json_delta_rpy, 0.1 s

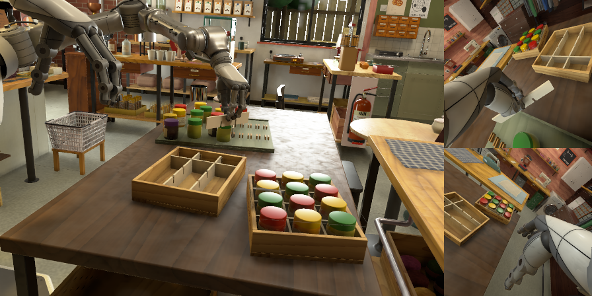R 616 -292 253, 0 0 -100, 100 0 0, 104, tips 9 -10 133, 25 112 135, 6 113 135, -11 113 131. L 759 251 109, 1 -3 -100, -81 59 -3, 0, tips 17 -43 134, 26 -58 135, 6 -58 134, -12 -47 60. Base. Camera 938 -800 365, -17 93 -32, 98 20 6

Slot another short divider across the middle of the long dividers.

{"left": {"position": {"x": -1.9, "y": -21.9, "z": -0.3}, "rotation": {"roll": -0.3, "pitch": 0.0, "yaw": -4.1}}}
